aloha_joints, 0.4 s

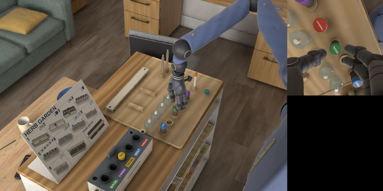R joints 115 48 -126 119 -68 7 10, 659 -307 103, -1 0 -100, -83 56 1, 38, tips 0 -31 177, 15 30 178, -15 30 178. Torso joints 667. Base. Camera 132 930 1407, 37 -63 -68, -86 -51 0
[2.013, 0.845, -2.203, 2.071, -1.186, 0.118, 0.178, 0.25, 0.000, -0.031, 0.177, 0.015, 0.030, 0.178, -0.015, 0.030, 0.178, 0.667, 0.000, 0.000, 0.000]

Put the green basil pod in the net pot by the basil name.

[2.012, 0.848, -2.205, 2.070, -1.184, 0.117, 0.175, 0.25, 0.000, -0.031, 0.177, 0.015, 0.030, 0.178, -0.015, 0.030, 0.178, 0.666, 0.000, 0.000, -0.001]
